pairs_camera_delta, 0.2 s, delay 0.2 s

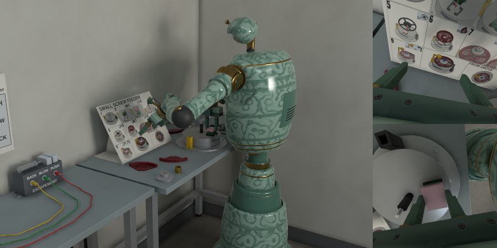R 135 21 2283, 0 96 29, 84 15 -52, 42. L -190 27 2112, -59 61 52, 47 -27 84, 110. Base. Camera 784, 0 -96 -29

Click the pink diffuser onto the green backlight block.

R: position x=+0 y=+9 z=+3 grip=-10 | L: position x=+0 y=+0 z=+0 | base forward=+0 left=+0 turn_left=+0.0
